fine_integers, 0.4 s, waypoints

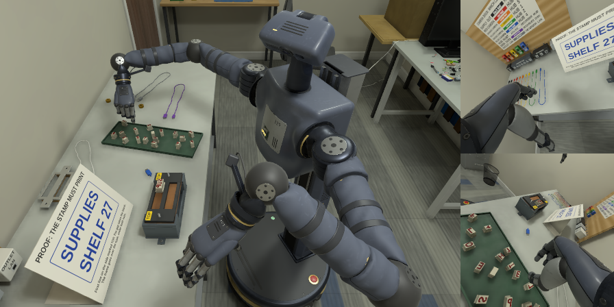R 502 -458 957, 2 1 -100, 21 98 2, 13, tips 15 27 124, 15 67 125, 7 43 74, -10 40 66, -22 39 60. L 460 338 1114, 0 0 -100, -100 0 0, 96, tips 15 12 123, 21 -106 124, 4 -106 125, -12 -107 122, -28 -104 102. Base. Camera 550 642 1690, -30 -68 -67, -91 41 0
50185,-45778,95727,3226,31030,237,1342,1497,2653,12436,1535,6675,12535,666,4316,7351,-1026,4016,6614,-2158,3865,5964,46015,33797,111401,-22215,22212,-6,9600,1510,1203,12308,2108,-10567,12423,402,-10620,12530,-1250,-10690,12154,-2809,-10438,10221,0,0,0

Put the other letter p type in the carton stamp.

50366,-52301,90110,-2541,31206,30,1328,1484,2665,12435,1521,6699,12529,662,4324,7371,-1028,4018,6628,-2142,3892,5977,46087,33828,111410,-22220,22218,-2,9600,1510,1203,12308,2108,-10567,12423,402,-10620,12530,-1250,-10690,12154,-2809,-10438,10221,1,0,2
